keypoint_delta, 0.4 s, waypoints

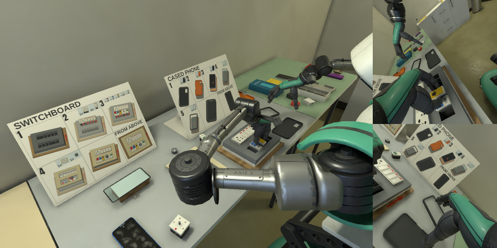R 431 509 871, 0 100 0, -83 0 56, 96, tips 15 -12 123, 21 106 124, 4 106 125, -13 107 122, -28 104 102. L 281 556 674, 4 100 0, -72 3 -70, 25, tips 15 -27 124, 23 -66 125, 6 -67 125, -10 -43 56, -22 -42 51. Camera 633, -1 58 82, 100 2 0

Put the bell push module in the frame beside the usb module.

R500500500t500500500i500500500m500500500r500500500l500500500 L490480490457492462501508505t500515500i500485500m500485500r500502505l501502507
